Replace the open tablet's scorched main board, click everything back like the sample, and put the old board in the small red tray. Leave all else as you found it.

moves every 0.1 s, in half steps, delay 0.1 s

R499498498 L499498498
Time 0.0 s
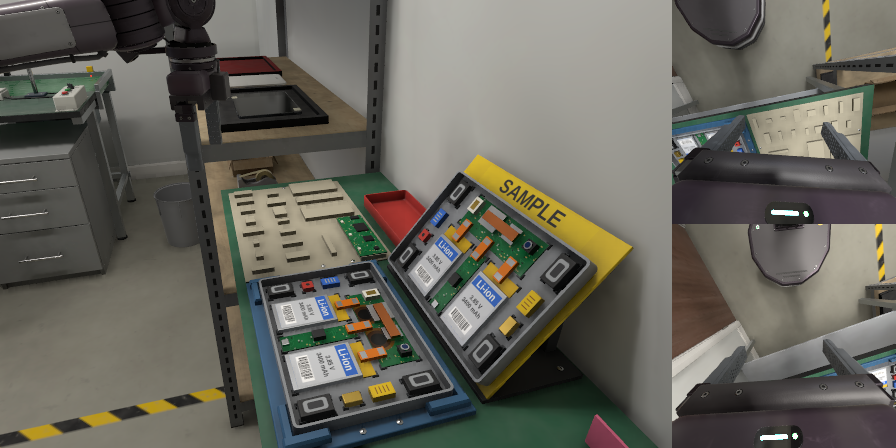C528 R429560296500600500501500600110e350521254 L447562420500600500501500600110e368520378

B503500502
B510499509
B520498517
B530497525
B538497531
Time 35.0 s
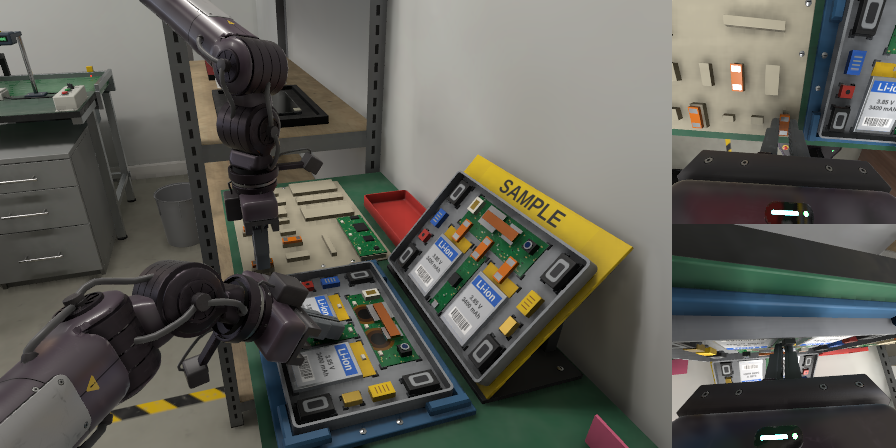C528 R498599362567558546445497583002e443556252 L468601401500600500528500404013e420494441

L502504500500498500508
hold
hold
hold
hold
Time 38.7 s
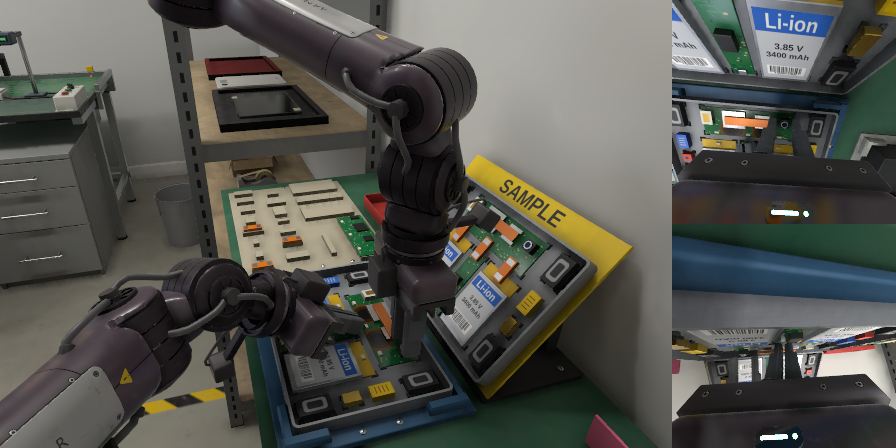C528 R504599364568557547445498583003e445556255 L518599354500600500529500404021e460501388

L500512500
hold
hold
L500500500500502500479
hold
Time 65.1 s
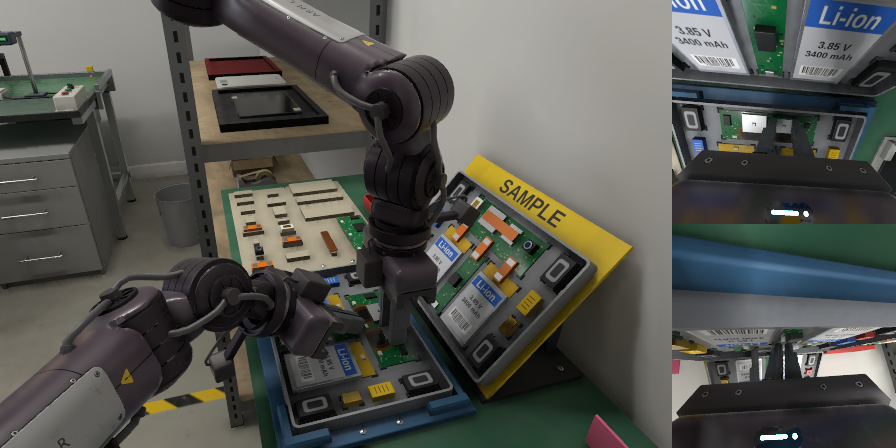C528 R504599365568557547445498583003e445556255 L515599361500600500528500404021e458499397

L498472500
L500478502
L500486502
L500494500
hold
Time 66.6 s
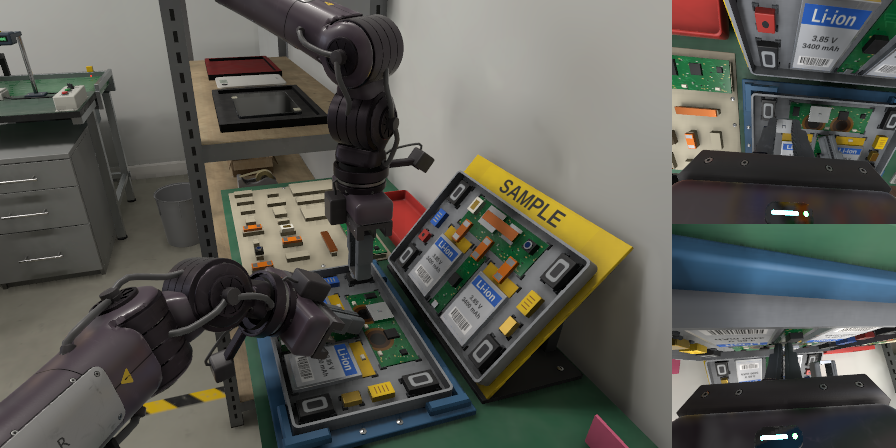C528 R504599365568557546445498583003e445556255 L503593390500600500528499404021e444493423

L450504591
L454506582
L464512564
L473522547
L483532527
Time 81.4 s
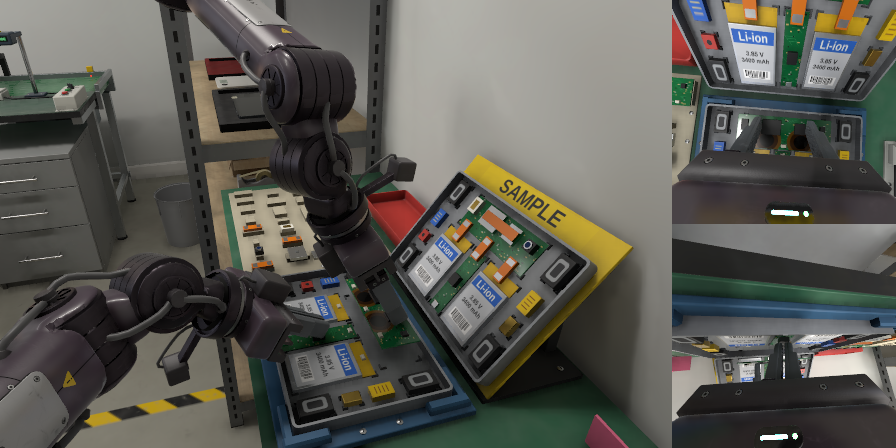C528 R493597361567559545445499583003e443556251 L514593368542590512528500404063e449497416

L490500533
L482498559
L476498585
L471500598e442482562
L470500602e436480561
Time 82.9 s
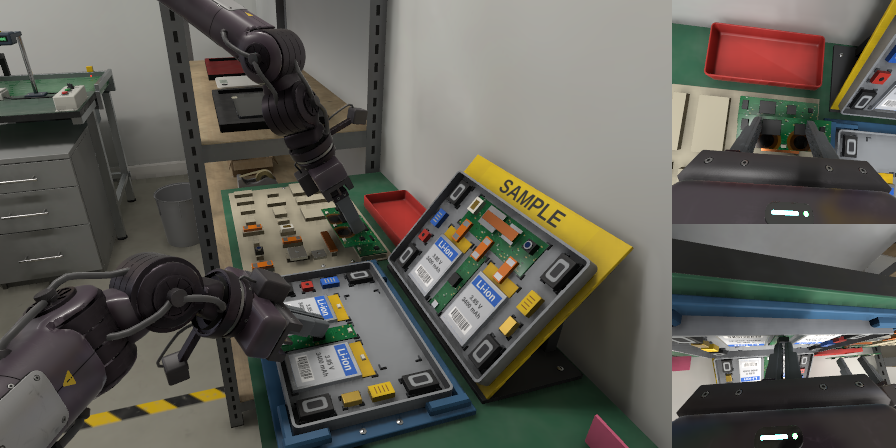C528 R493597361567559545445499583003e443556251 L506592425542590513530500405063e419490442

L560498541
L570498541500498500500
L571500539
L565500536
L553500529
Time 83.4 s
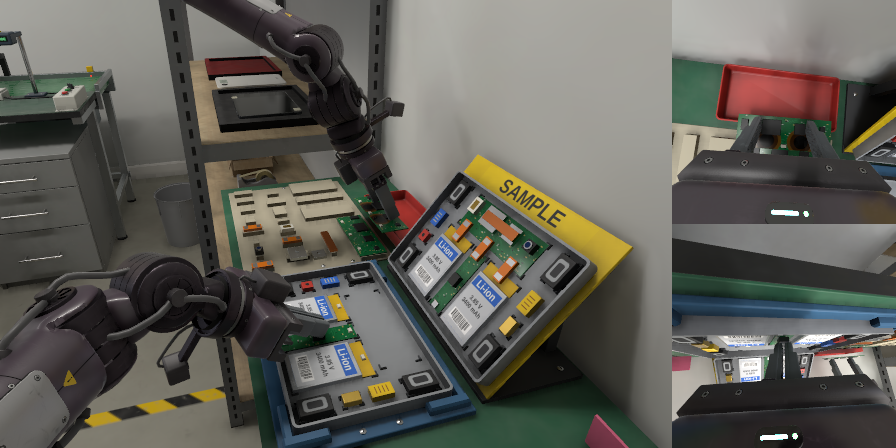C528 R493597361567559545445499583003e443556251 L524593437541590513531500405063e431493434

L538502521
L522506513
L511506505
L504504501
hold
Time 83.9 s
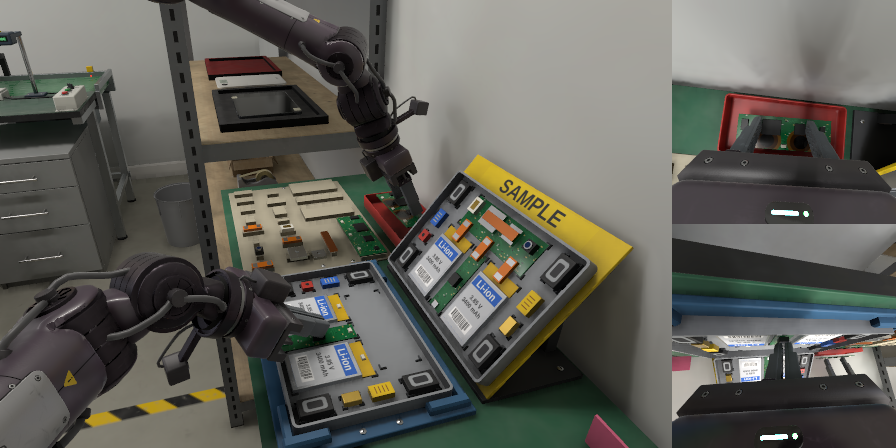C528 R493597361567559545445499583003e443556251 L531594441542590514531500405063e436496430

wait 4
L499498498
hold
hold
hold
L500508500500502500500
L501516502500504500500
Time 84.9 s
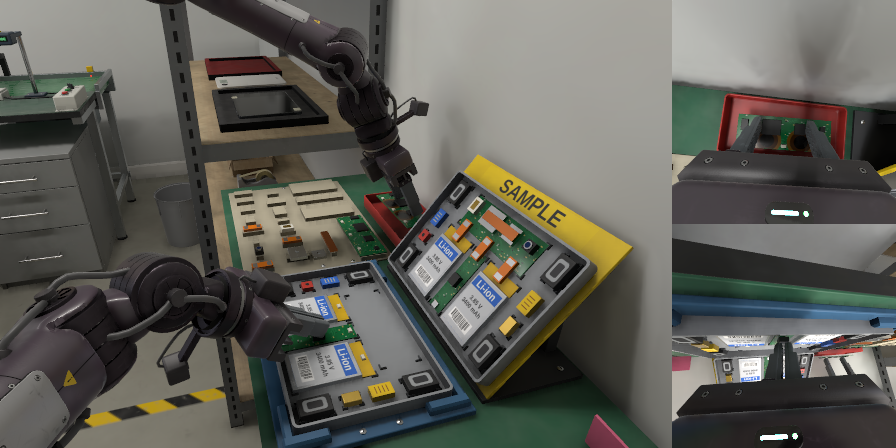C528 R493597361567559545445499583003e443556251 L531595441542590513531500405063e436496430

L501526502500504500500
L500528500500504500500
L499524498
L500514498
L500506498
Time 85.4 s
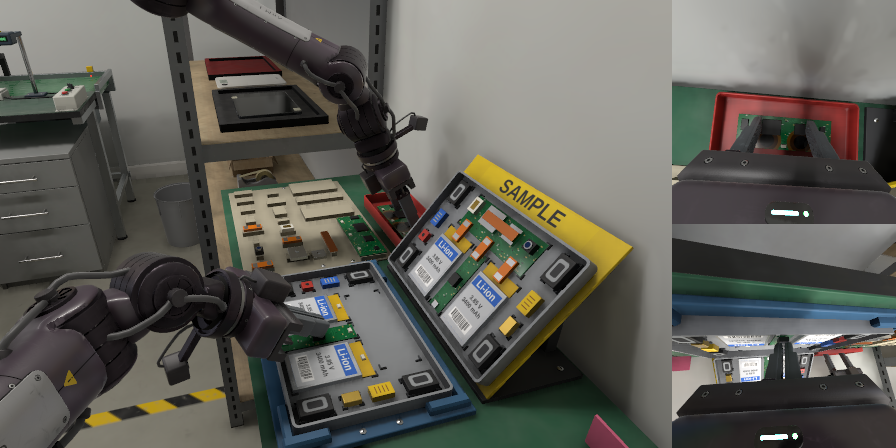C528 R493597361567559545445499583003e443556251 L531601442542590512528500404063e438500428

L500504498500500500510
L499502498500500500509
L499502498
hold
hold
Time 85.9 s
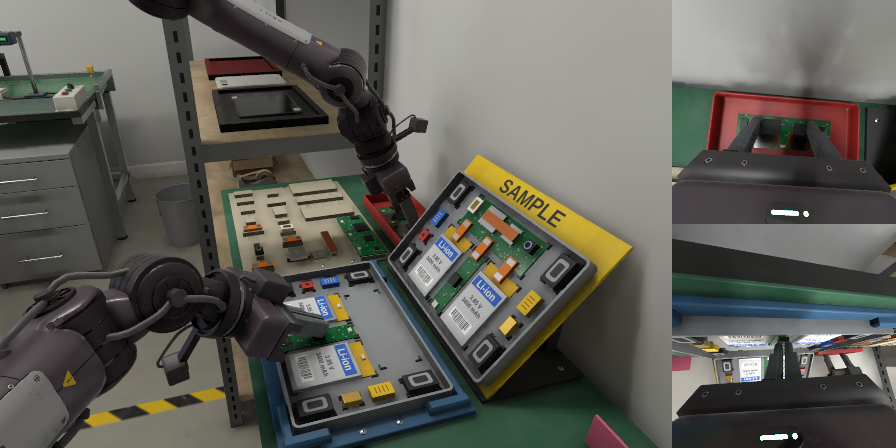C528 R493597361567559545445499583003e443556251 L531602442542590512528500404072e438500428

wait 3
L498492500
L498482500
L499470498
L494466492e493474511
L484470488
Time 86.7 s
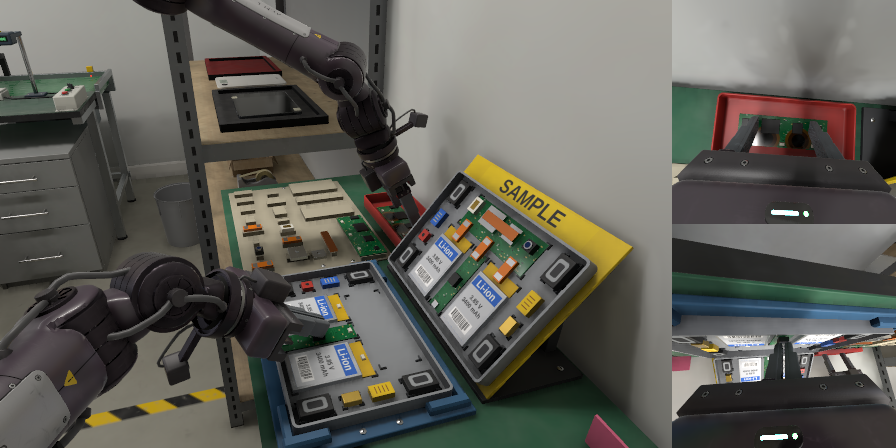C528 R493597361567559545445499583003e443556251 L531597441542590512528500404072e436496430

L474478481499500504500
L461484474497500512500
L454488469496500518500
L449496463493500523500
L448500461492500527500
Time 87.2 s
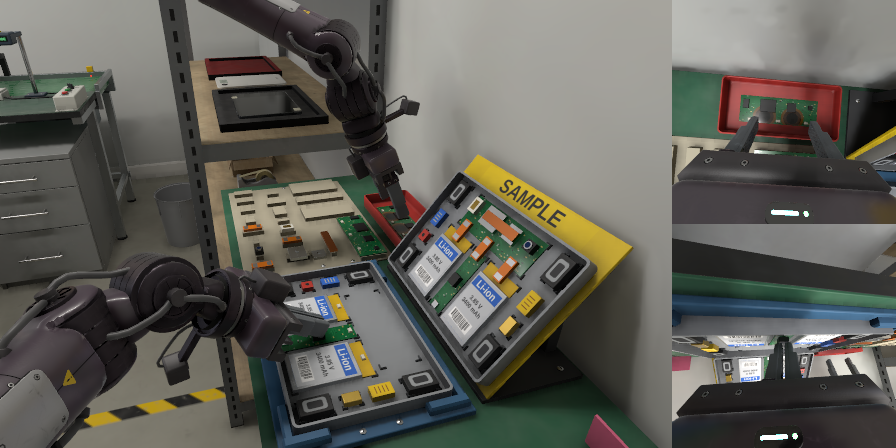C528 R493597361567559545445499583003e443556251 L521592435533594510528500404072e433491433

L451504466491500529500
L459506472491500529500
L470510479491500529500
L481514485494500527500
L492512492495500519500
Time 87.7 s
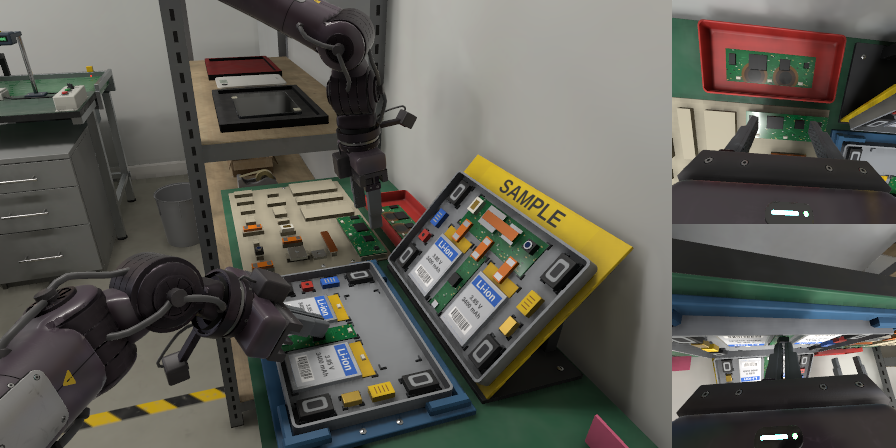C528 R493597361567559545445499583003e443556251 L510594428508600502528500404072e440492427

L497508497497500512500
L498504500
hold
hold
L500510498
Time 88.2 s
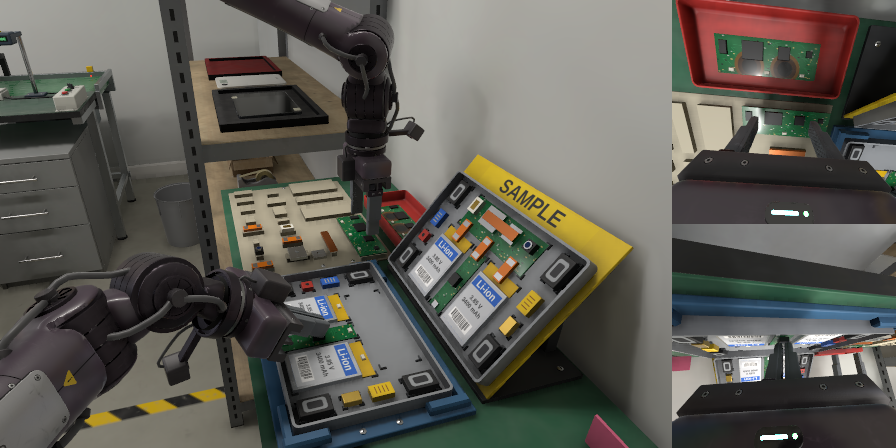C528 R493597361567559545445499583003e443556251 L510596427500600500528500404072e443493424

L500520498
L499520498
L498516500
L500512500
L500508498
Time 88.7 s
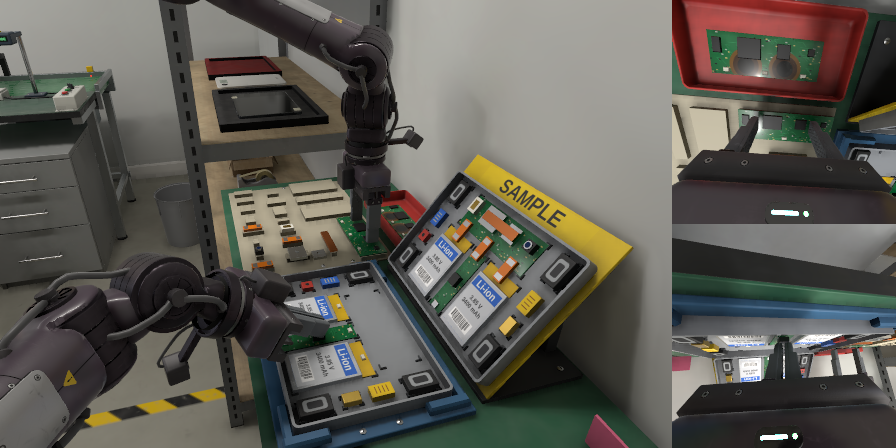C528 R493597361567559545445499583003e443556251 L510601428500600500528500404072e444496422

hold
L499502498500502500480
hold
hold
hold
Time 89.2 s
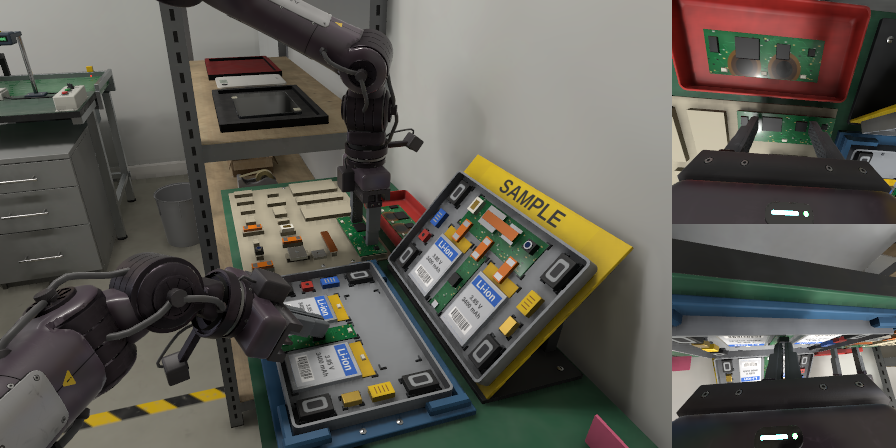C528 R493597361567559545445499583003e443556251 L510601427500600500528500404072e444496422

hold
hold
hold
hold
L498488500
L497476497
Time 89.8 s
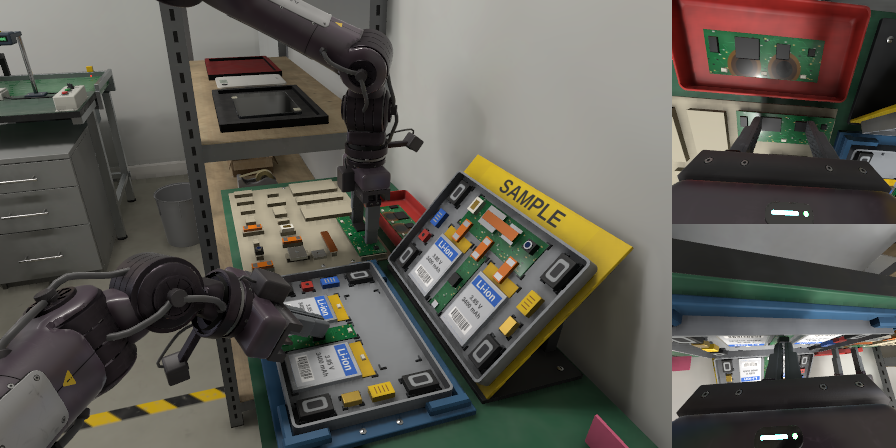C528 R493597361567559545445499583003e443556251 L510600427500600500527500404063e444495422

L489466493
L477468486
L466480480
L461490472
L468496462
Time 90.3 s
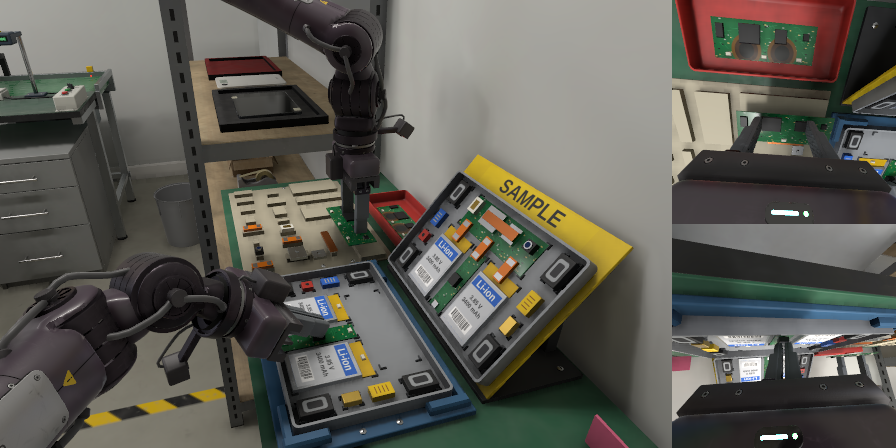C528 R493597361567559545445499583003e443556251 L503594423501600500528500404063e437490430

L480498452e497492503
L493500441500500502500
L506500432
L515500419
L522500409
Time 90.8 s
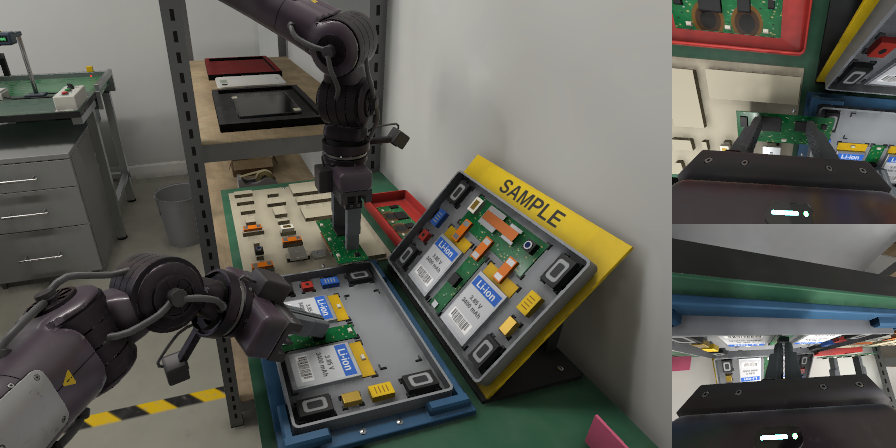C528 R493597361567559545445499583003e443556251 L502594406500600500528500404063e440490427

L527500402
L530500400
L529500404
L525498409
L523500421
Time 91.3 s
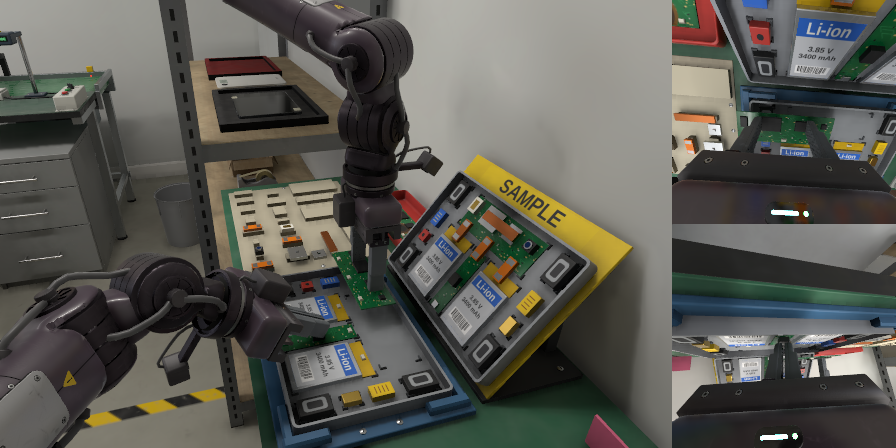C528 R493597361567559545445499583003e443556251 L510594380500600500528500404063e452493412

L518502432
L515506446
L511510462
L505512481
L501510494
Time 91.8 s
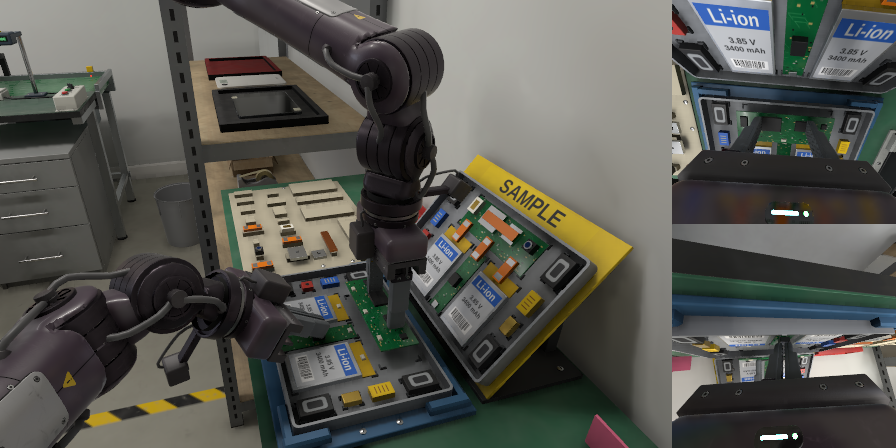C528 R493597361567559545445499583003e443556251 L513596367500600500528500404063e456496402

L500506502
hold
hold
hold
L500500500500498500500
L500502500500498498500
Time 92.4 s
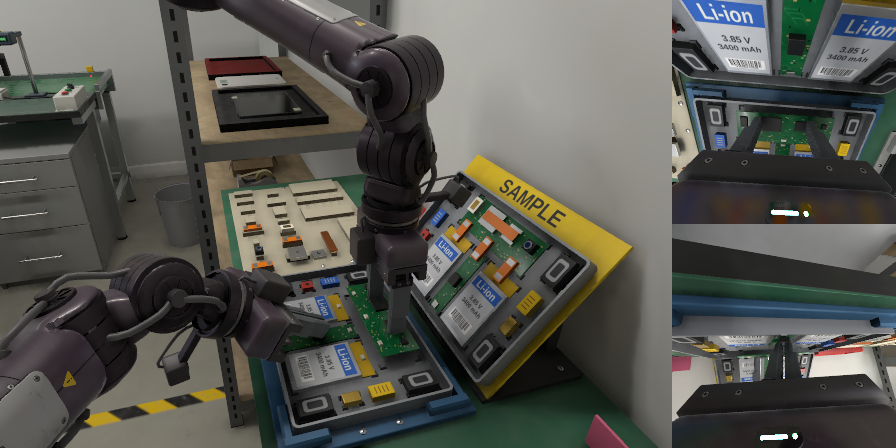C528 R493597361567559545445499583003e443556251 L513597367500600500528500404063e456496402

L500506502503500495500
L500510502507500489500
L498508501507500489500
L498506500506500493500
L500504500503500497500e506496493
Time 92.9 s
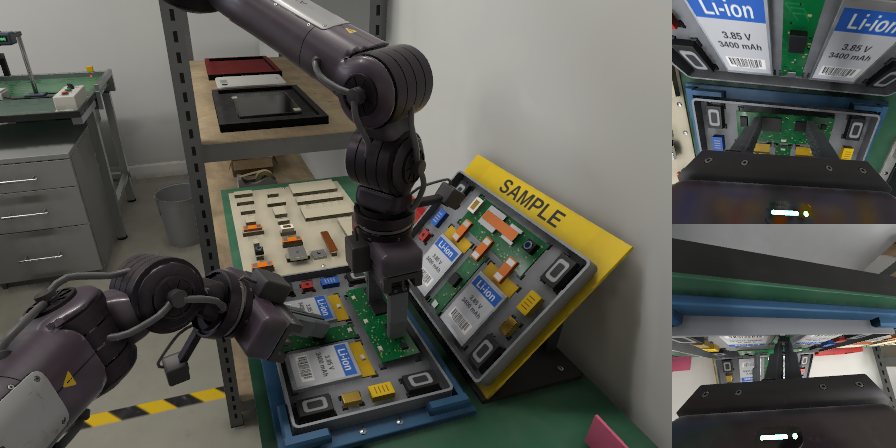C528 R493597361567559545445499583003e443556251 L513599367507600504528502404063e456497404

L500504500
L500502498
L501502496
L500502498496500499500
L500502498494500499500
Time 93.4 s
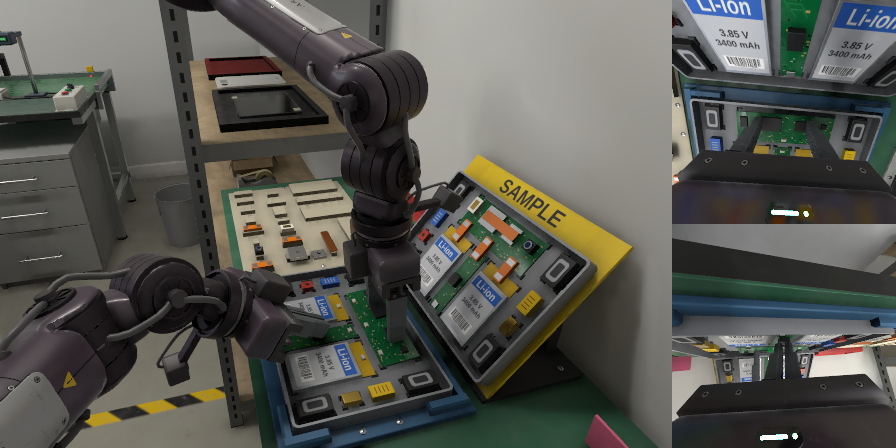C528 R493597361567559545445499583003e443556251 L514600367507600505528503404063e456497403

L497502497
hold
L496502499497500505500
L496504499495500511500
L498506500495500511500
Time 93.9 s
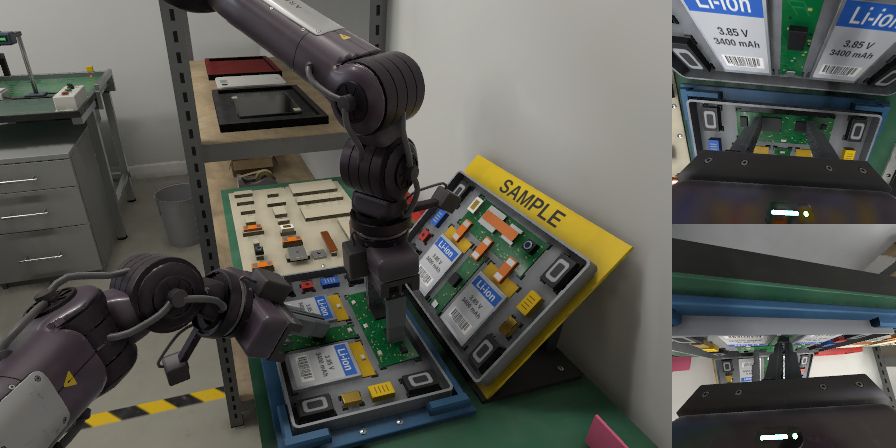C528 R493597361567559545445499583003e443556251 L513600367506600501528500404063e456497403

L498506500498498510500
hold
hold
hold
L498502500500500500510
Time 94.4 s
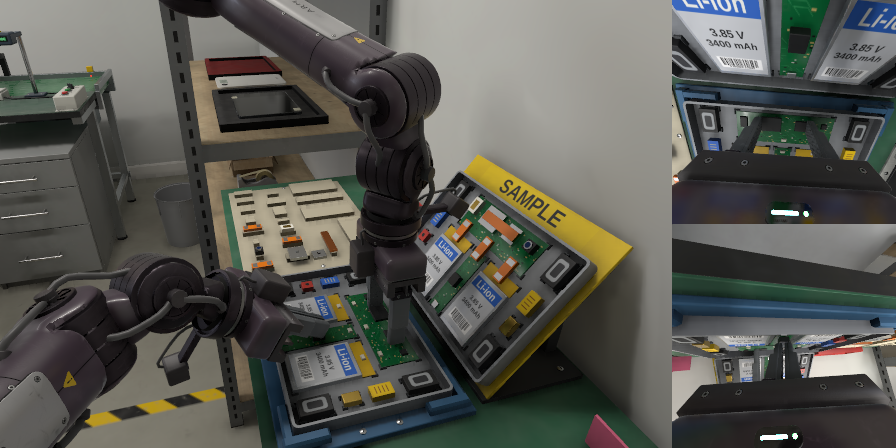C528 R493597361567559545445499583003e443556251 L513601367500600500528500404063e457498401

L498502500500500500507
hold
hold
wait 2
L500494502
L500482502
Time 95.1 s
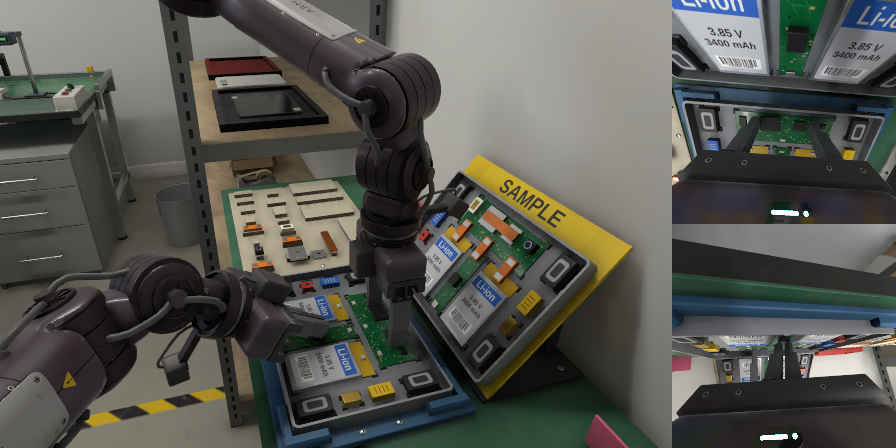C528 R493597361567559545445499583003e443556251 L513601367500600500528500404070e457498401

L498470508
L492466515
L486472532500500500472
L480482549
L468492564
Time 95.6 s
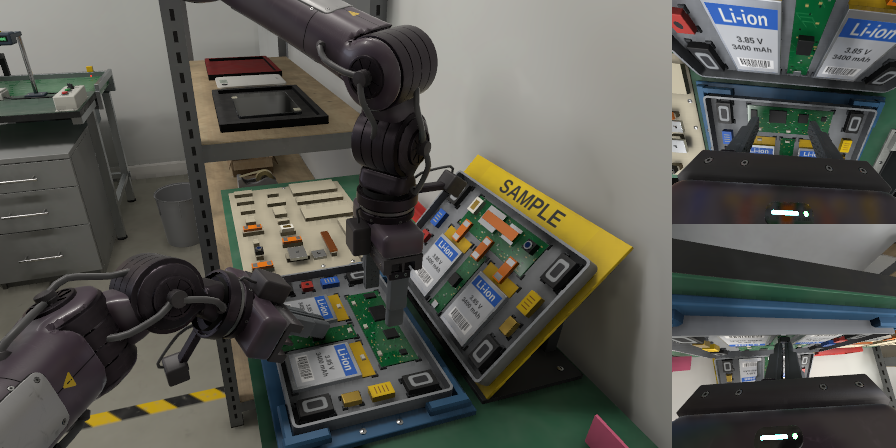C528 R493597361567559545445499583003e443556251 L511594372500600500528500404070e454493409

L454498573
L442500579
L436500579
L433500577
L434500573
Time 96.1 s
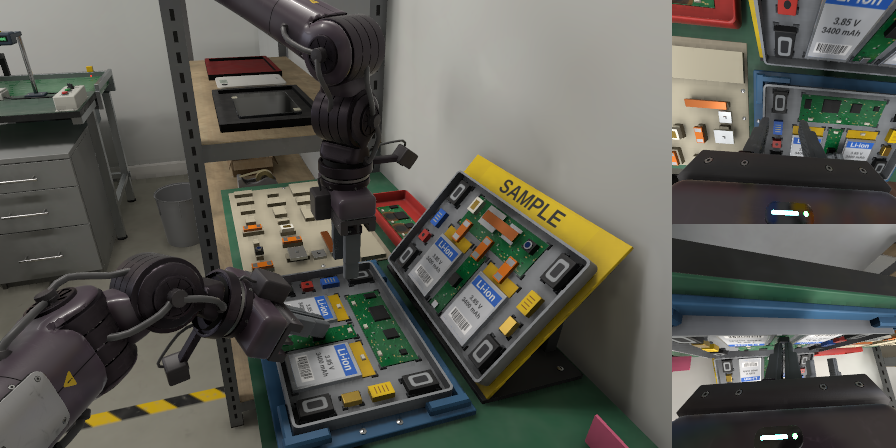C528 R493597361567559545445499583003e443556251 L497593392501600500528500404042e439491429

L442502564e444486546
L450504554
L459506544
L469508534
L480510522
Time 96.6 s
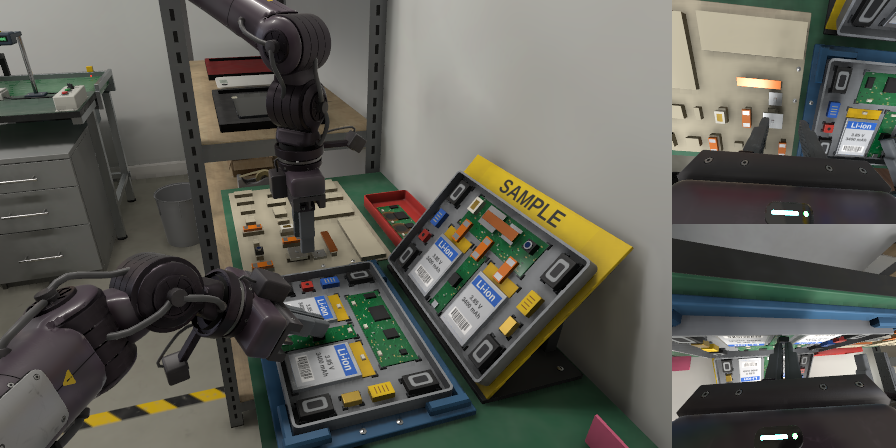C528 R493597361567559545445499583003e443555251 L483594408501600500528500404042e425489439

L492514508
L498510500
L501504496
hold
hold
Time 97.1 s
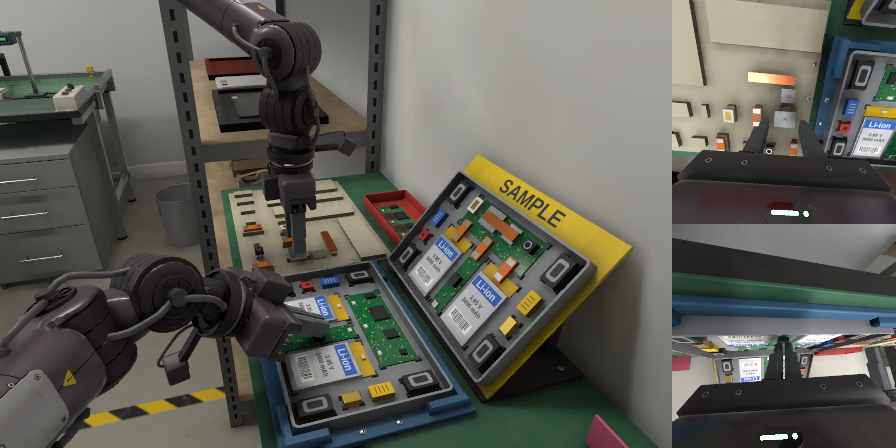C528 R493597361567559545445499583003e443555251 L481596410500600500528500404042e425490439

hold
L500508500
L500518498
L500520498
L500516498
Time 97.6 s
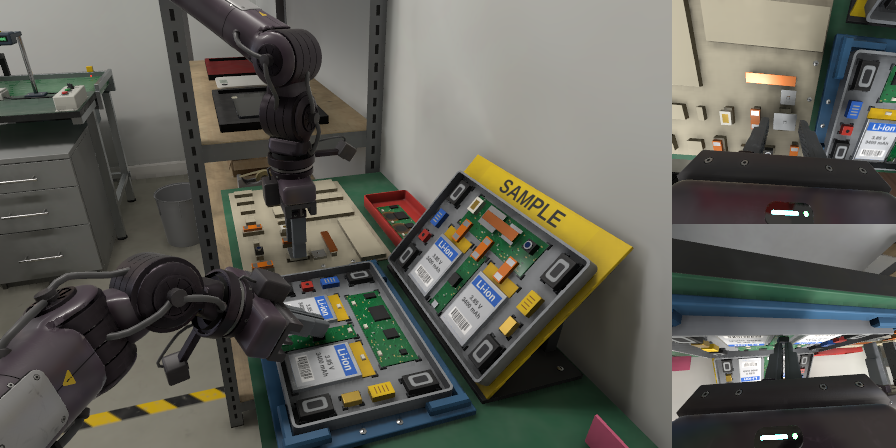C528 R493597361567559545445499583003e443555251 L481599410500600500528500404042e425491438

L500510498
L500506498
hold
hold
L500498500500498502480
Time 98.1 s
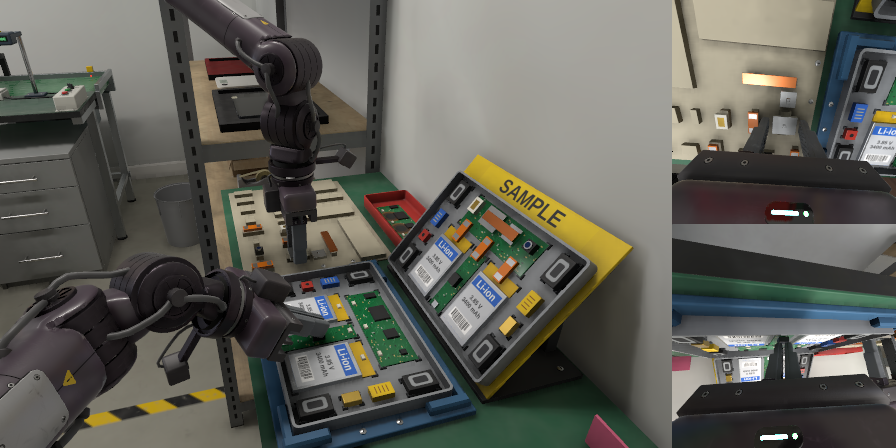C528 R493597361567559545445499583003e443555251 L481601410500600500528500404042e426492438

hold
L500500498500500500500
L500500498
hold
hold
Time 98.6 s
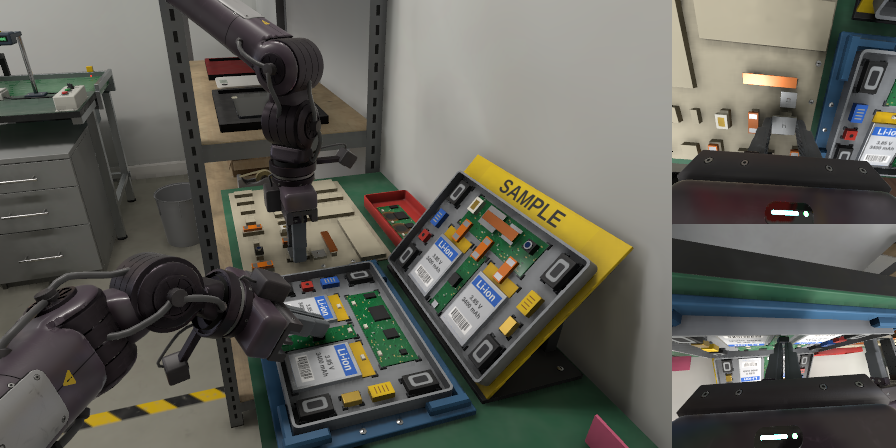C528 R493597361567559545445499583003e443555251 L481601410500600500528500404033e426492438

hold
hold
L500486498
L501472496
L509468490
L518472477
